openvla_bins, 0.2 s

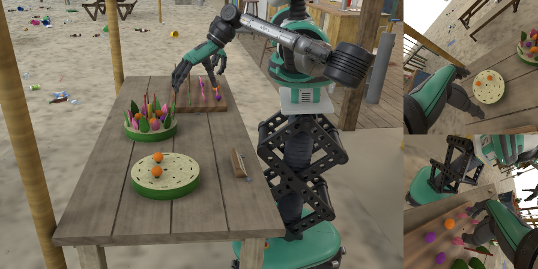R 72 -325 1744, -29 92 27, 51 39 -76, 48, tips 15 15 124, 24 78 126, 7 78 125, -9 40 66, -21 39 60. L -19 -147 1023, 0 89 45, 98 -8 16, 96, tips 15 12 123, 21 -106 124, 4 -106 125, -13 -107 122, -28 -104 102. Base. Camera 612, 0 -89 -45

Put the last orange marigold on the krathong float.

131 149 141 127 123 126 127 128 128 128 128 128 128 128 128 128 128 128 128 128 128 128 128 128 128 128 128 128 255 128 128 128 128 128 128 128 128 128 128 128 128 128 128 128 128 128 128
